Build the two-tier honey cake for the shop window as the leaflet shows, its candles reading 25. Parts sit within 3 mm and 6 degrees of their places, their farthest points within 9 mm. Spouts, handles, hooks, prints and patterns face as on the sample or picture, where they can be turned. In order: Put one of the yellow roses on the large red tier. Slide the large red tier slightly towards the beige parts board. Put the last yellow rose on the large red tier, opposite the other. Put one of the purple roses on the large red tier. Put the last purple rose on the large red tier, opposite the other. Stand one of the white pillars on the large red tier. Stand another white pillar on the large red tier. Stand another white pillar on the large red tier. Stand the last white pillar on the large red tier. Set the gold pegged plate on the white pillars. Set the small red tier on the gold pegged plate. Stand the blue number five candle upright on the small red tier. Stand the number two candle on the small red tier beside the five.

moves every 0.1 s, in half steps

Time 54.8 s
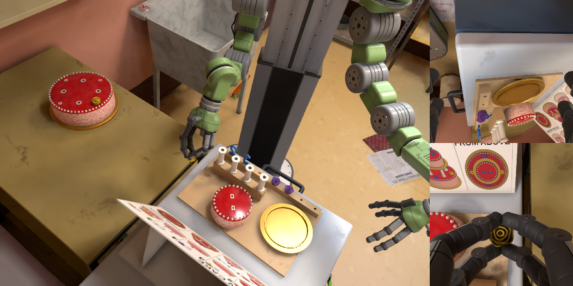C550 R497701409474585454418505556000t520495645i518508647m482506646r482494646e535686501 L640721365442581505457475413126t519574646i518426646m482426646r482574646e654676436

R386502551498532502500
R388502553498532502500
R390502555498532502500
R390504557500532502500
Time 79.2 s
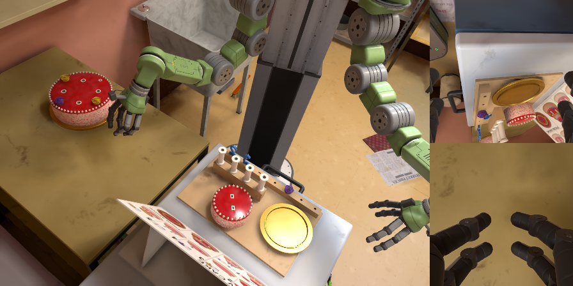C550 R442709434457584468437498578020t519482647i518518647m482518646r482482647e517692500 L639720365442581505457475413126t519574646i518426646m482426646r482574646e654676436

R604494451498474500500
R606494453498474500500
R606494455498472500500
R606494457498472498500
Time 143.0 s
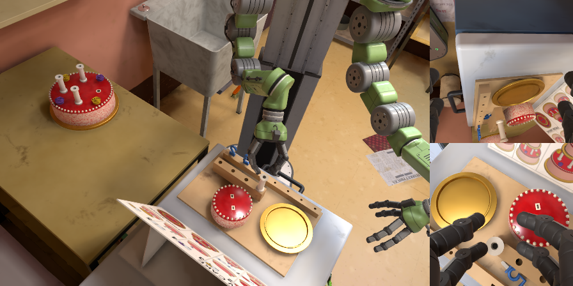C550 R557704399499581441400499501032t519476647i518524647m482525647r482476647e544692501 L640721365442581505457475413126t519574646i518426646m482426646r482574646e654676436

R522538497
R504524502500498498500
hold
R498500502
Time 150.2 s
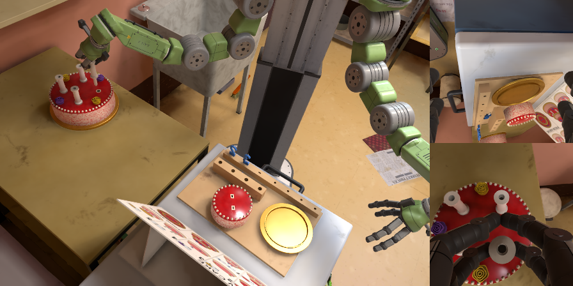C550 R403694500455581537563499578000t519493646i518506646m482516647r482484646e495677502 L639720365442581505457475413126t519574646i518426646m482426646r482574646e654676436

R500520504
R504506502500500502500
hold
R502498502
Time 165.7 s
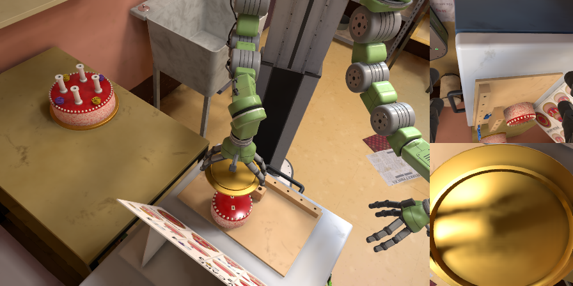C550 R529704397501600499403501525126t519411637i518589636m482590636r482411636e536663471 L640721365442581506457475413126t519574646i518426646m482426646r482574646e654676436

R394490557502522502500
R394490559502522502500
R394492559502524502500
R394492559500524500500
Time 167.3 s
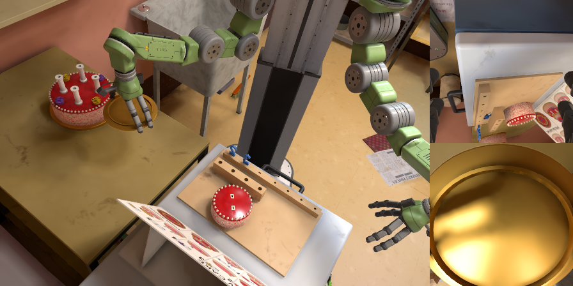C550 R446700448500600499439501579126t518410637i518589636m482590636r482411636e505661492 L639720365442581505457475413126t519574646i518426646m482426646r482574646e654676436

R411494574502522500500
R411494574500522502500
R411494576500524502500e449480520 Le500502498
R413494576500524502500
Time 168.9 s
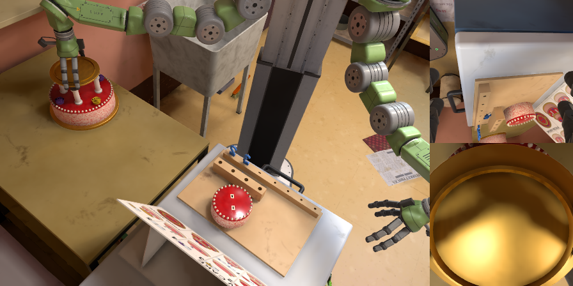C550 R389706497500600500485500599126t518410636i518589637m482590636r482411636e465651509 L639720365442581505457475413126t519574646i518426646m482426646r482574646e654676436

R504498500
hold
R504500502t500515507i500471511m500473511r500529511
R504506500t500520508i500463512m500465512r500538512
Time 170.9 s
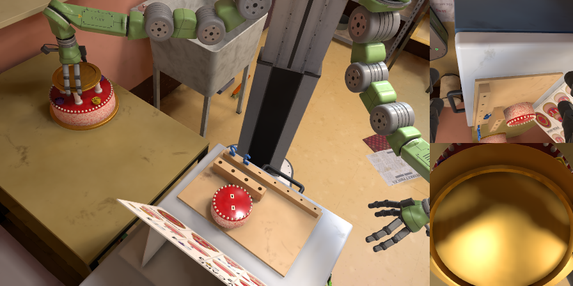C550 R390712496501600500485500599126t520408635i518592635m482592635r482408635e466654509 L639720365442581505457475413126t519574646i518426646m482426646r482574646e654676436

Rt500498498i500501499m500502499r500498499
Rt500494495i500506497m500506497r500494496
R502498502t499492493i500511493m500511494r500491494
Rt499493494m500508495r500492495
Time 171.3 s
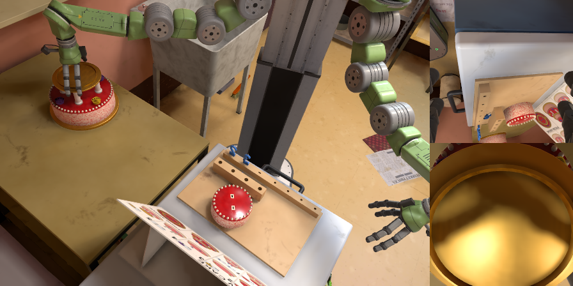C550 R390713496501600500485500599126t519401629i518599631m482601630r482402631e466655509 L639720365442581505457475413126t519574646i518426646m482426646r482574646e654676436

Ri500505497
Rr500497498
hold
R506496500
R508496500
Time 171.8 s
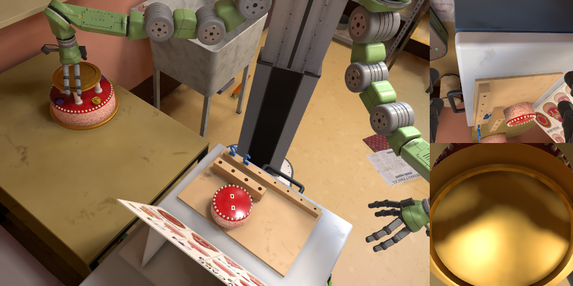C550 R390712496501600500485500599126t519399627i518603629m482602629r482398628e466655509 L639720365442581505457475413126t519574646i518426646m482426646r482574646e654676436

hold
hold
hold
R502484500
R506468498t500503502i500496502m500497502r500503502
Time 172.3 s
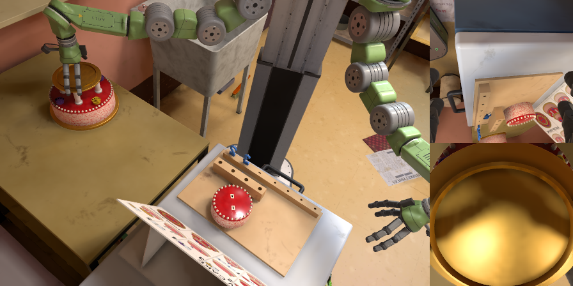C550 R390710496501600500485500599126t519399627i518603629m482602629r482398628e466654509 L639720365442581505457475413126t519574646i518426646m482426646r482574646e654676436

R519450483498496506500t500509508i500490506m500490506r500510506
R535446466497492514500t500512510i500487507m500487508r500513508
R555458441497486520500t500512510i500488508m500487508r500513508
R575478423495480524500i500489508m500489508r500511508
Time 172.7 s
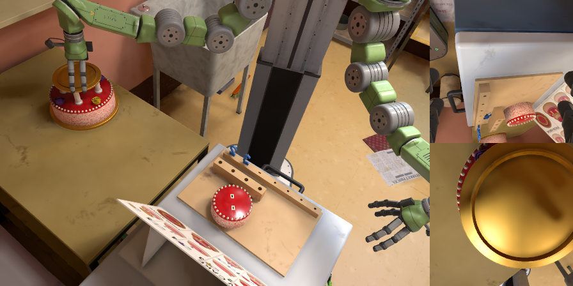C550 R398702487490599498478500597126t519412638i518589637m482589637r482411637e475658507 L639720366442581505457475413126t519574646i518426646m482426646r482574646e654676436

R584492414493478526500t500506503i500492504m500492504r500508504
R584494414491478526500t500501501i500498501m500499501r500501501e591574480
R584494416491478522500t500501501i500496502m500496502r500504502e583566484 Le500492498
R584498418491476520500t500510504i500482507m500482507r500517507
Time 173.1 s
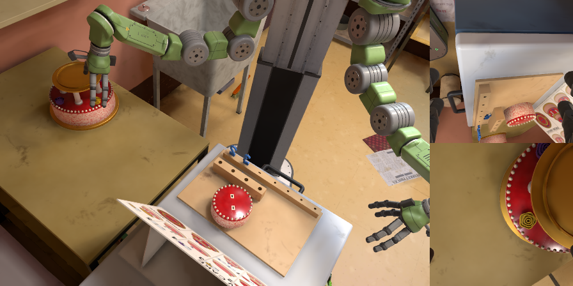C550 R415700469473595489462500593126t519415640i518583641m482583641r482417641e494673503 L639720365442581505457475413126t519574646i518426646m482426646r482574646e654676436

R585498420491476520500t500501501i500501500m500499501r500501501
R587506424491476518500t500504502i500497502m500496502r500504502
R587506424491478516500t500496499i500508497m500509497r500492497
R587510424489478515500m500505498
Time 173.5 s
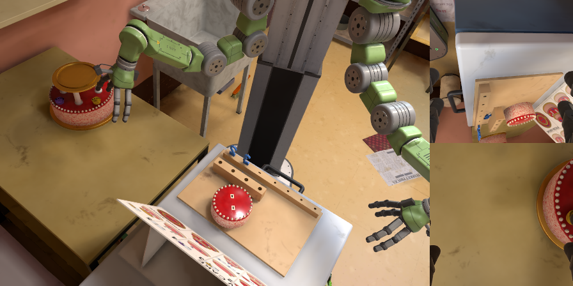C550 R433701453462590478448499585126t519419642i518580643m482580643r482420643e510683502 L639720365442581505457475413126t519574646i518426646m482426646r482574646e654675436

R587512426489476513500
R587514430490476510500i500502499
R589514430490478508500
R591512432490478506500
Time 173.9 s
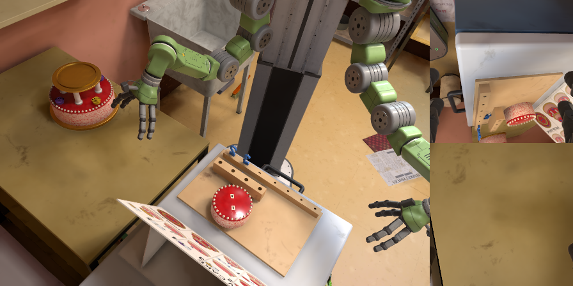C550 R451704437460585465435500576126t519417641i518582641m482583642r482417642e522690504 L639720365442581505457475413126t519574646i518426646m482426646r482574646e654675436

R591512434490476504500
R591512434492476504500
R591512436494476502500
R593512438494476500500
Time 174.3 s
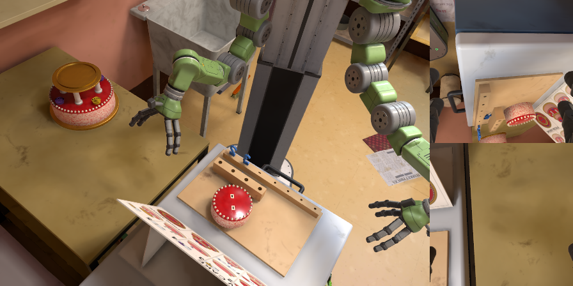C550 R471706423464582455423501564126t519417641i518582641m482583642r482417642e530694506 L640721365442581505457475413126t519574646i518426646m482426646r482574646e654675436

R595512440494476500500
R596512442496478500500
R594512442498478500500
R596512442500476498500
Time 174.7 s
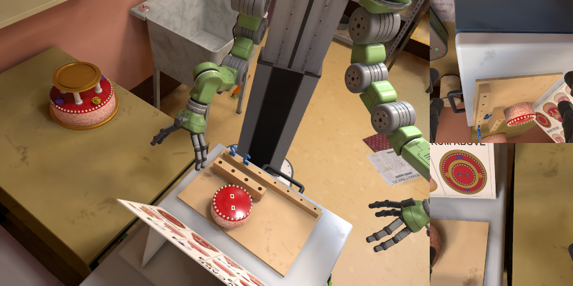C550 R491709410471581449414502551126t519417641i518582641m482583642r482417642e534696505 L640720365442581505457475413126t519574646i518426646m482426646r482574646e654675436

R598512446502476498500
R598510448502478498500
R600510448504478498500
R600510450506476498500
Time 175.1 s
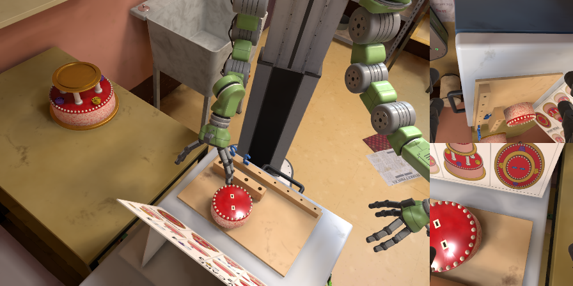C550 R513711399480583447407501536126t519417641i518582641m482583642r482417642e536696500 L640721365442581505457475413126t519574646i518426646m482426646r482574646e654675436

R600510452508476498500
R598512454508478498500
R584526462508482498500
R565540471506486498500
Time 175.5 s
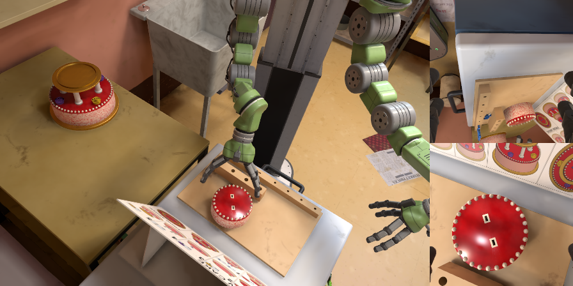C550 R532716390488586450403500523126t519417641i518582641m482583642r482417642e540694492 L640721365442581505457475413126t519574646i518426646m482426646r482574646e654675436

R535544486504490498500
R512536497
R500520502
hold
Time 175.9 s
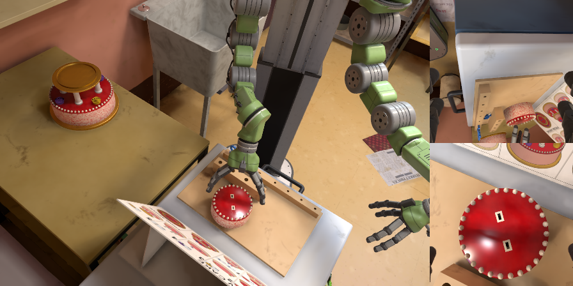C550 R535722388490587451402500519126t519417641i518582641m482583642r482417642e541695491 L640721365442581505457475413126t519574646i518426646m482426646r482574646e654675436

R498498502
hold
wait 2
R496500504
R494500504
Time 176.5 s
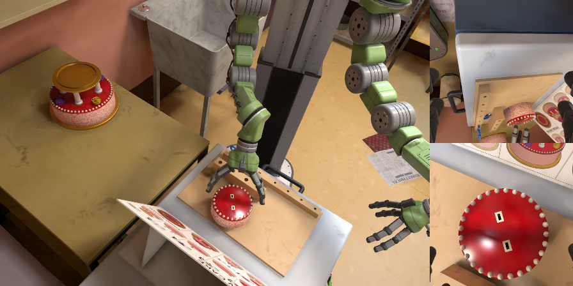C550 R535723388490587451402500519126t519417641i518582641m482583642r482417642e540695492 L640721365442581505457475413126t519574646i518426646m482426646r482574646e654675436

hold
R496498502
hold
hold
R498512498
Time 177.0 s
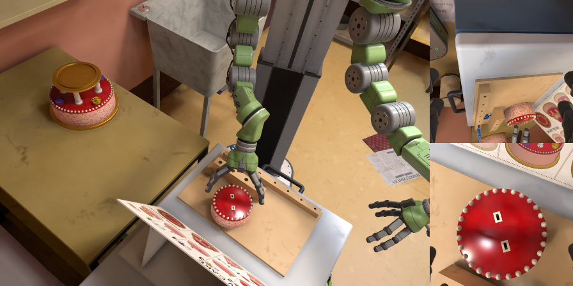C550 R535723388490587451402500519126t519417641i518582641m482583642r482417642e540695492 L640721365442581505457475413126t519574646i518426646m482426646r482574646e654675436

R498528494t500505503i500498502m500497502r500503502
R498548496500502500500t500506503i500496502m500494503r500505503
R498558500t500505503i500495503r500505503
R498554502t500502501i500496502r500504502
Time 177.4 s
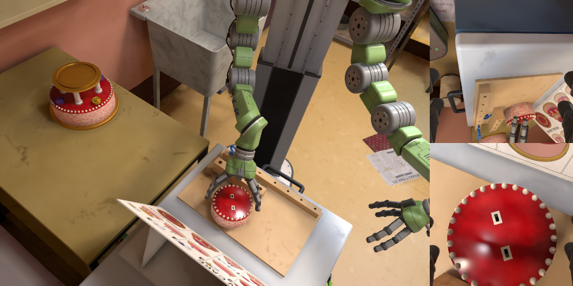C550 R535730387490587451402500520126t519421644i518580643m482579643r482420643e540698492 L640721365442581505457475413126t519574646i518426646m482426646r482574646e654675436

R498540504t500505501i500491503m500492503r500509503
R498520504t500499499i500501500m500501499r500501500
Rt500502500i500495502m500495502r500506502
R498500502t500498500i500502500m500503500r500497499
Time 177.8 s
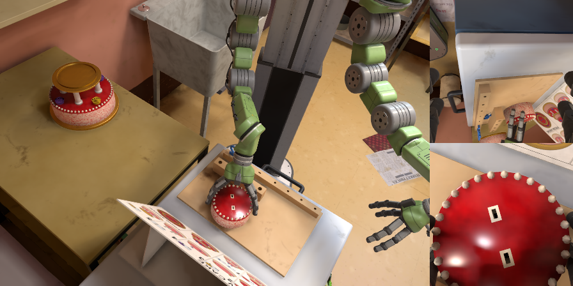C550 R534737387490587451402500520126t519424644i518576645m482575645r482426646e540699494 L640721365442581505457475413126t519574646i518426646m482426646r482574646e654675436

Rt500501502i500500501m500493502r500505501
Rt500505502i500496501m500493501r500506501
Rt500507501i500495501m500496501r500507501
Ri500495501m500498500r500501500
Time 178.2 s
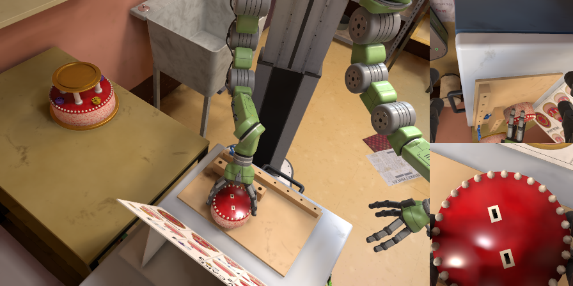C550 R534737387490587451402500520126t519429646i518573646m482571646r482431646e540699494 L640721365442581505457475413126t519574646i518426646m482426646r482574646e654675436

Rt500501501i500496502m500495502r500504502
Rt500504503i500489504m500486504r500512504
Rt500510504i500482505m500479504r500521504
Rt500513504i500481505m500479504r500522504
R500498502
R500488502
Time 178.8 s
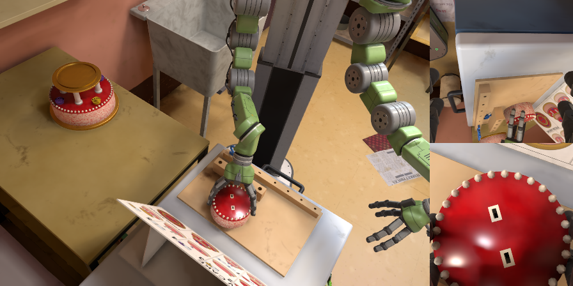C550 R534737387490587451402500520125t519429647i518570647m482568647r482432647e540699494 L640721365442581505457475413126t519574646i518426646m482426646r482574646e654675436

R500476502
R498458502
R498448502
R498450504
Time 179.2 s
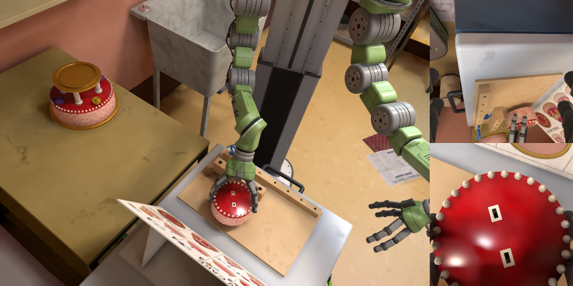C550 R535731387490587451402500520125t519429647i518570647m482568647r482432647e540698492 L640721365442581506457475413126t519574646i518426646m482426646r482574646e654675436

R498462504
R500480502
hold
hold
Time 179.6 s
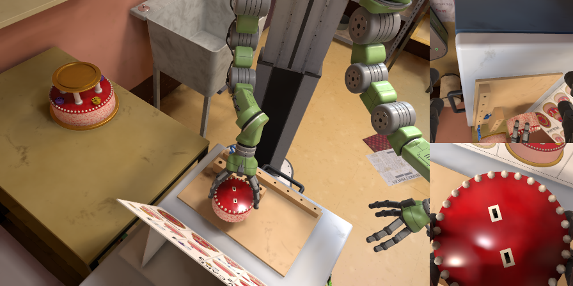C550 R535726387490587451402500520125t519429647i518570647m482568647r482432647e540696491 L640721365442581505457475413126t519574646i518426646m482426646r482574646e654675436

R498498504
R496496506
R489490513500504500500
R475484521500510500500
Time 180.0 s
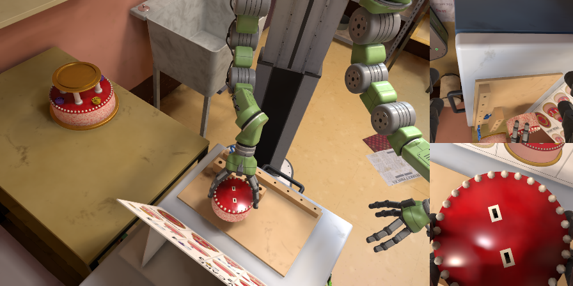C550 R534725388489587451402500521125t519429647i518570647m482568647r482432647e540696492 L640721365442581505457475413126t519574646i518426646m482426646r482574646e654675436

R456474536500520500500
R440466549500528500500
R427464559500534502500
R419466566500538502500
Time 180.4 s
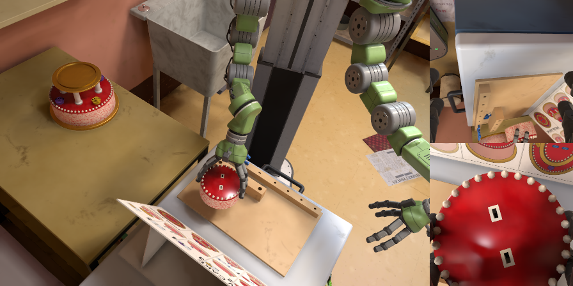C550 R522720396481587454408500538125t519429647i518570647m482568647r482432647e539696497 L640721365442581506457475413126t519574646i518426646m482426646r482574646e654675436

R413468570500540500500
R413470570500542500500
R413474568500542500500
R413474568502542502500
